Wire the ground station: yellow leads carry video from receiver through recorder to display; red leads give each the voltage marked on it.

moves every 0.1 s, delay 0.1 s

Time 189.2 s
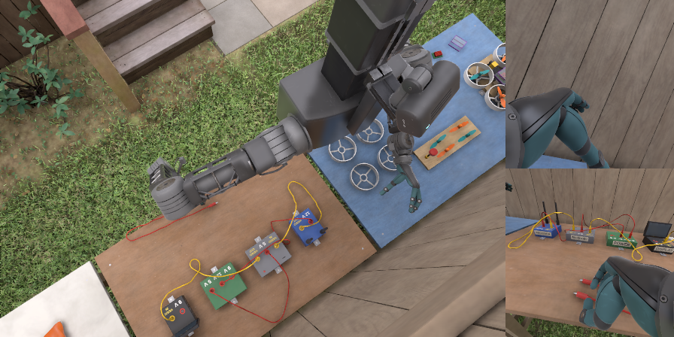C574 R445874333542589519541501409011t518529606i517565607m506544574r490540566e442759304 L628835315451539422429534562096t515512623i521394624m504394625r487393622e635813456

R500506501
R500503501
hold
hold
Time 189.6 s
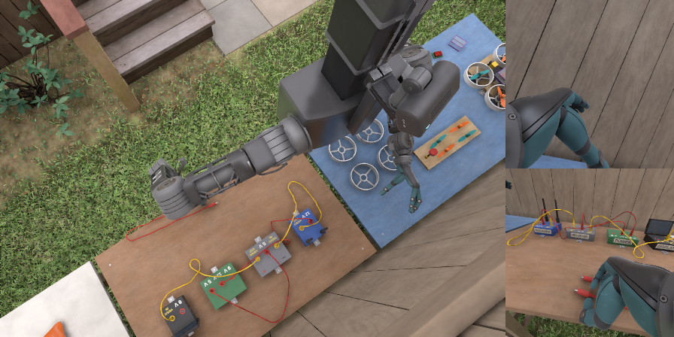C574 R445876333541589519541501409011t518529606i517565607m506544574r490540566e442762305 L628835315451539422429534562096t515512623i521394624m504394625r487393622e635813456

R500500500
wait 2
R504502498
R507504497
R510507496
R510510496
R508512497
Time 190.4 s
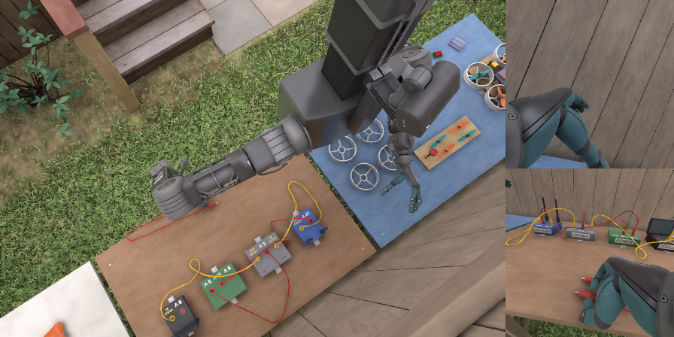C574 R448878332541589519541501409011t518529606i517565607m506544574r490540566e442762305 L628835315451539422429534562096t515512623i521394624m504394625r487393622e635813456

R505513498
R502512499
R500510499
R500506499
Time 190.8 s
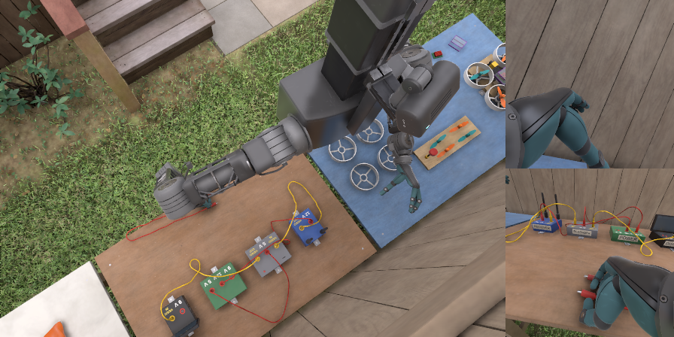C574 R450883331541589519541501409010t518529606i518565607m506544574r490540566e442766306 L627835315451539422429534562096t515512623i521394624m504394625r487393622e635813456

R500504500
R500503500500501500500
Rt499504499i500498500m500500499r500500499
Rt500507498i501495499m500500497r500500497
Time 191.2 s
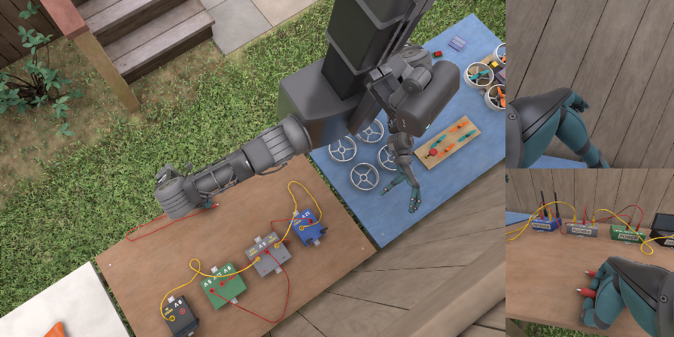C574 R450884330542589519540500409010t518529606i518564606m506544574r490540566e442767306 L627835315451539422429534562096t515512623i521394624m504394625r487393622e635813456

Rt500509497i501493498
Rt500506498m500500497r500500497
Rt500502500i500498500m500500497r500500497
Rt499496502i499502502m500500497
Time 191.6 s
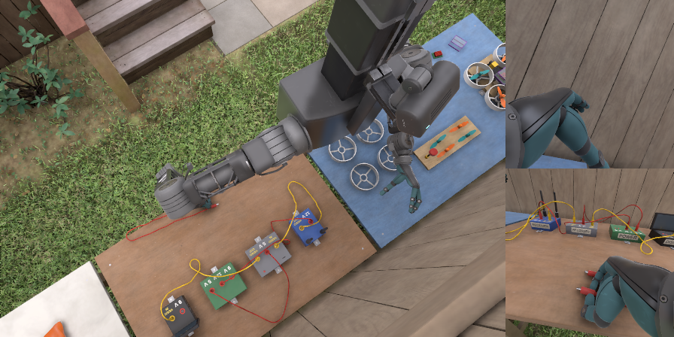C574 R450885330542589518540500408001t518536604i519560605m507544571r490540563e442767306 L627835315451539422429534562096t515512623i521394624m504394625r487393622e635814456

Ri499504503m500500497r500501498
Rt499496502m499500500r500501500
R501503501t499498502i499502502m500500502r500500502
R501504501t499496501i499504502m500500504r500500503
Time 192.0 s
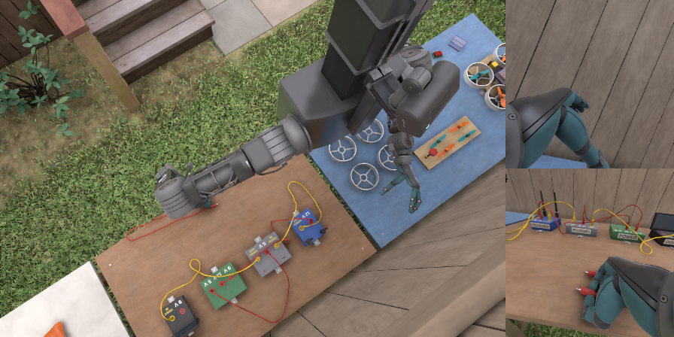C574 R450885330542589518540500408003t518534605i518560606m506544567r490541560e442767306 L627835315451539422429534562096t515512623i521394624m504394625r487393622e635813456

hold
R501505501
hold
hold
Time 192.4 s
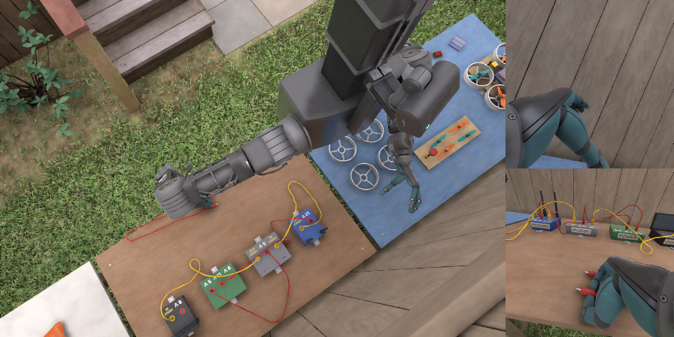C574 R450885330542589518540500408004t518533604i519560605m506543571r490541563e442767306 L627835315451539422429534562096t515512623i521394624m504394625r487393622e635813456

hold
R501504501t500502502i500500502
R501503501t500503501i500499501m500500498r500500498
Rm500500497r500500497
Ri500498501m500500497
Rm500500497r500500497
R501503501t499501500m500500497
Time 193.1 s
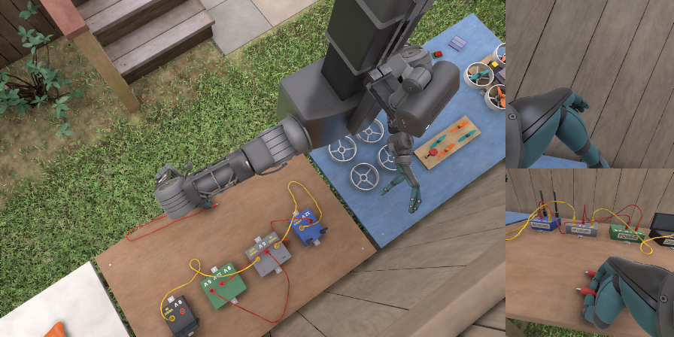C574 R450885330542589518540500408002t519535605i519560605m506544568r490541561e442767306 L627835315451539422429534561096t515512623i521394624m504394625r487393622e635814456

hold
Rt499502500m500501498r500501499
hold
hold
R501499501t500509496i501492497m500500501
